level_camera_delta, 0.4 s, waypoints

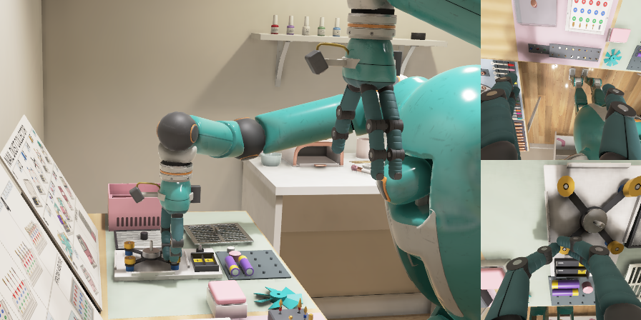R -107 438 1181, -1 100 0, -23 -1 97, 3, tips 0 -9 143, 12 2 143, -12 19 147. L 161 163 834, 0 100 0, -25 0 97, 126, tips 0 75 145, 12 -74 147, -12 -74 147. Base. Camera 481, 1 21 98, 100 -4 0

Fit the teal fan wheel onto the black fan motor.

R500501500500500500510t500494500i500507500m500505500 L500500500 B500500500
